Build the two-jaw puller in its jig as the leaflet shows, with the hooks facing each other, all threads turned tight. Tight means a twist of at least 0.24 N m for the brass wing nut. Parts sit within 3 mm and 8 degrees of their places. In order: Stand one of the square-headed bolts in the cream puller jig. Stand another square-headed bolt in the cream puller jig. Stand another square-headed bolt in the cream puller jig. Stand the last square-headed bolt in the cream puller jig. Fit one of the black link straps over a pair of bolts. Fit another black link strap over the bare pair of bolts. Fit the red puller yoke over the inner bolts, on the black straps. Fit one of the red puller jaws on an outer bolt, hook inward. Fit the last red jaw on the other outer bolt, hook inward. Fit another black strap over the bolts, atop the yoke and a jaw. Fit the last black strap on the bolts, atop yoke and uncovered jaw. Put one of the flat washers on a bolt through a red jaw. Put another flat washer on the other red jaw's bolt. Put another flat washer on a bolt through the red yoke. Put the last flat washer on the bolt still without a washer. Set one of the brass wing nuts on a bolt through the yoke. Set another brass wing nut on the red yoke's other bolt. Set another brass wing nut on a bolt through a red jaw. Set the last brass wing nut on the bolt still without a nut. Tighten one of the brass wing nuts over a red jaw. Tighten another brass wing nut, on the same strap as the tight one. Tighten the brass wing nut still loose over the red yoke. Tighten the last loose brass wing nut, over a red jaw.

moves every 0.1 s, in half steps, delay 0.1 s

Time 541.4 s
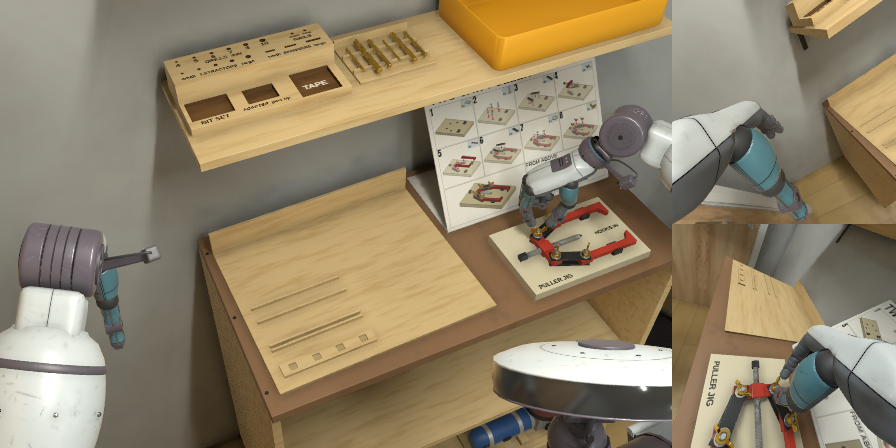C546 R602771519500600502401500489007t522539653i524577655m509554592e715726453 L414714426500600500539500408119t522514652i530370654m506370654e414723307

R500504500497404500500e433496563 Le501500499
R499502501497396500500
R497498500496390499500e406488572
R496500499497392497500 Le499504501
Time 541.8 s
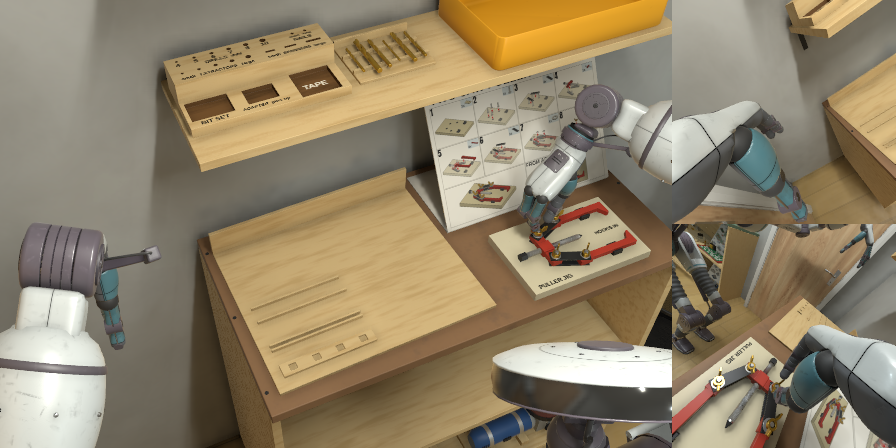C546 R602771519498600501437500422007t521539653i524577655m509554592e699726466 L414713426500600500539500408119t522514652i530370654m506370654e414722307

R496510499497426497500
R499526499
R503522500499494496500
R504514499499502499500
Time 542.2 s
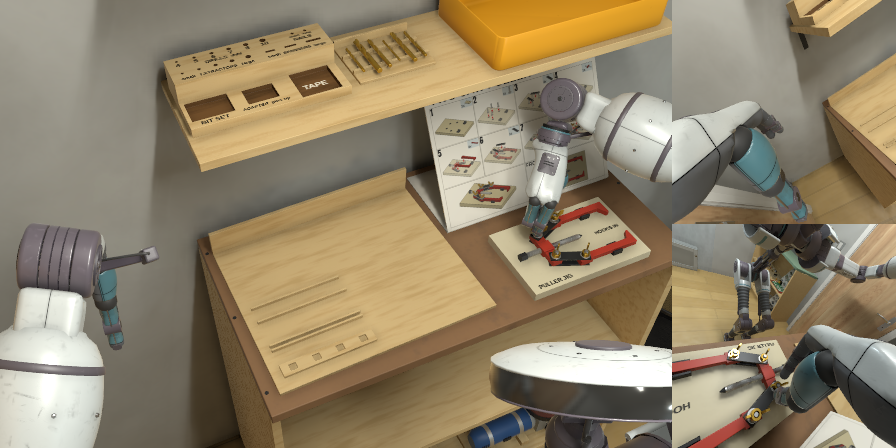C546 R602775519499600500456500410007t521539653i524577655m509554592e691727472 L414714426500600500539500408119t522514652i530370654m506370654e414723307

R500504500499536499500e524496485
R499502499500578497500
R501498499501600499500
R504500499501606501500e589504431 Le500502500
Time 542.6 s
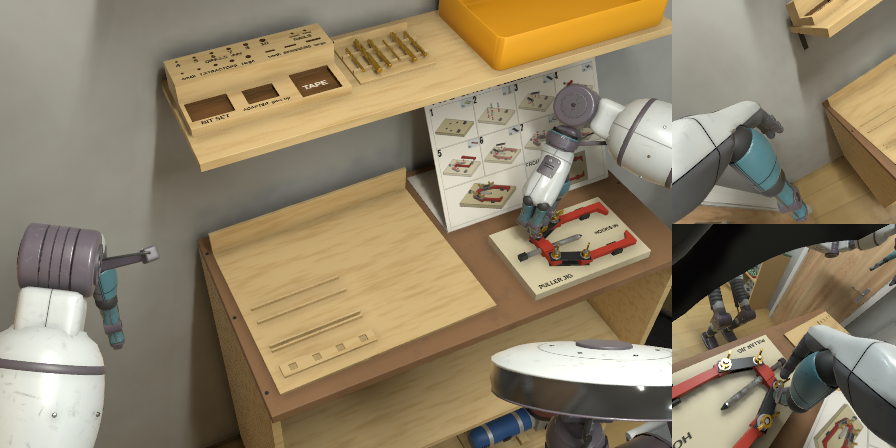C546 R602775519502600500415502448007t521539653i524577655m509554592e701727465 L414714426500600500539500408119t522514652i530370654m506370654e414723307

R503498500501602504500
R501498499501596504500
R500500500503590503500i500499500
R500498500503584503500t501501500e545500448
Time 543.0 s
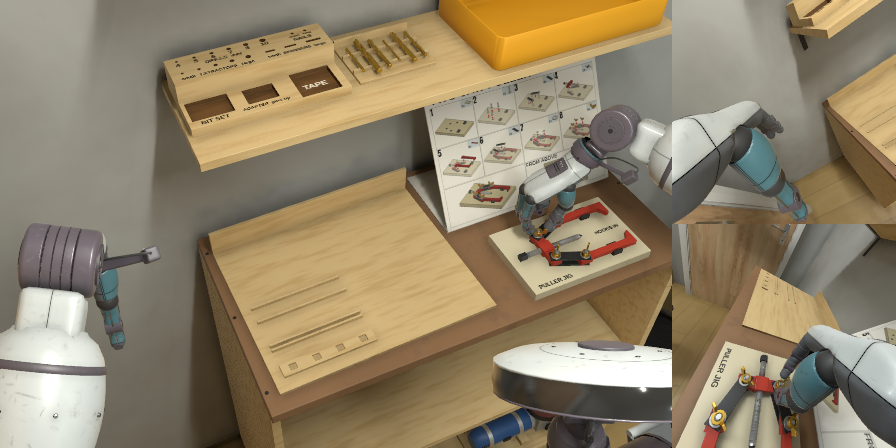C546 R602775519501600499400501507007t521538653i524578655m509554592e716728452 L414714426500600500539500408119t522514652i530370654m506370654e414723308

R501498499503578503500
R500498497503576503500
R499500499501574501500
R500500500503574500500t502501500e506492492 Le501500499
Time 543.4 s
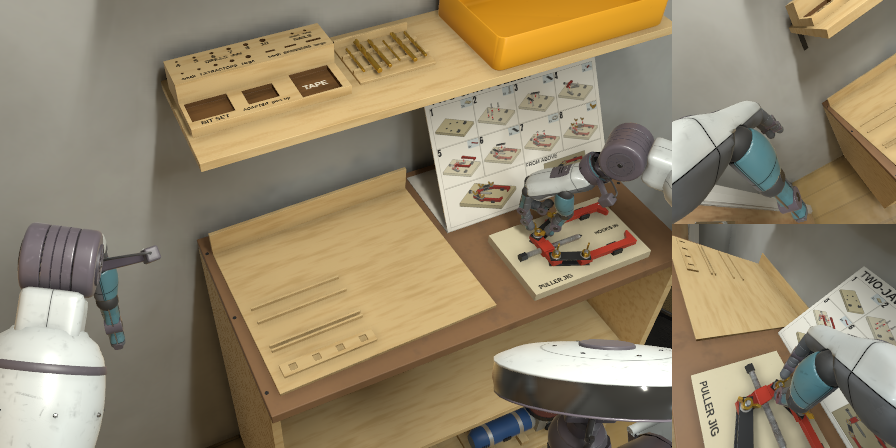C546 R602775519500600499424501565007t521538653i524578655m509554592e721728446 L414714426500600500539500408119t522514652i530370654m506370654e414723307

R500500500503576500500
R499498499503578500500
R497498500501580499500i499499500
R497500500501586499500
